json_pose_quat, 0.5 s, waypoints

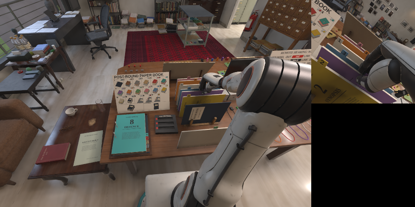R 656 -226 214, 25 3 -97, 97 9 25, 0, tips 22 56 176, 30 78 178, 6 77 177, -17 76 173, -39 77 155. Base. Camera 21 149 802, 68 -5 -73, -8 -100 0
{"arm": {"position": [0.656, -0.226, 0.214], "rotation": [0.082, 0.669, 0.733, 0.094], "gripper": 0.000, "thumb": [0.022, 0.056, 0.176], "index": [0.030, 0.078, 0.178], "middle": [0.006, 0.077, 0.177], "ring": [-0.017, 0.076, 0.173], "little": [-0.039, 0.077, 0.155]}, "base": [0.000, 0.000, 0.000]}

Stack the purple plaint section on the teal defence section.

{"arm": {"position": [0.654, -0.203, 0.329], "rotation": [0.081, 0.670, 0.732, 0.094], "thumb": [0.024, 0.083, 0.164], "index": [0.029, 0.063, 0.172], "middle": [0.006, 0.071, 0.175], "ring": [-0.017, 0.071, 0.171]}}
